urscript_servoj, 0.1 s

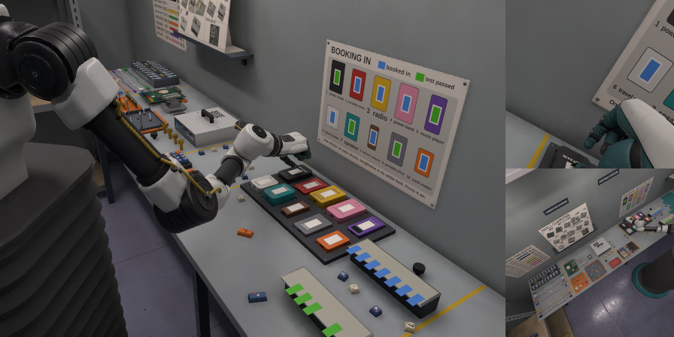R joints 6 31 79 -26 -41 76, 515 -548 66, 41 -25 -88, 55 -69 46, 9, tips 15 29 124, 16 64 125, 6 44 75, -10 40 66, -22 39 60. Torso joints 376. Base. Camera -559 -584 634, 86 13 -49, 16 -99 1
servoj([0.1018, 0.5481, 1.3782, -0.4470, -0.7189, 1.3262])
rq_move(230)
set_thumb([0.015, 0.029, 0.124])
set_index([0.016, 0.064, 0.125])
set_middle([0.006, 0.044, 0.075])
set_ring([-0.010, 0.040, 0.066])
set_little([-0.022, 0.039, 0.060])
set_torso([0.376])
set_base([0.000, 0.000, 0.0000])

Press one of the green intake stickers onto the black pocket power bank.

servoj([0.1619, 0.5774, 1.4191, -0.1248, -0.8832, 1.0971])
set_index([0.015, 0.064, 0.125])
set_ring([-0.011, 0.040, 0.066])
set_little([-0.021, 0.039, 0.059])
set_base([0.000, 0.000, 0.0004])
